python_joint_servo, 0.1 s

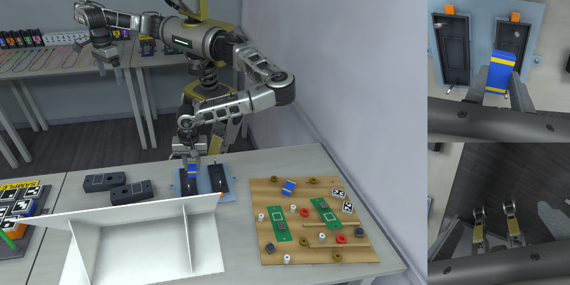R joints 110 33 -88 105 -71 98 -106, 392 -99 310, 0 0 -100, 0 -100 0, 110. L joints 87 68 -102 112 83 -77 88, 388 309 95, -1 0 -100, 68 -73 -1, 31. Torso joints 432. Base. Camera 846 843 772, -57 -53 -63, -67 74 -2
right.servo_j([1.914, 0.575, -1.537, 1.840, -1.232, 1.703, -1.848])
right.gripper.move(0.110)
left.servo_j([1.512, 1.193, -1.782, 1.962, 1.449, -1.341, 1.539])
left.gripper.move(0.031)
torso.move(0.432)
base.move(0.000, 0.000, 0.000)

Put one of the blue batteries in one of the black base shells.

right.servo_j([1.915, 0.575, -1.537, 1.840, -1.231, 1.704, -1.848])
left.servo_j([1.476, 1.115, -1.827, 1.902, 1.413, -1.258, 1.693])
left.gripper.move(0.018)
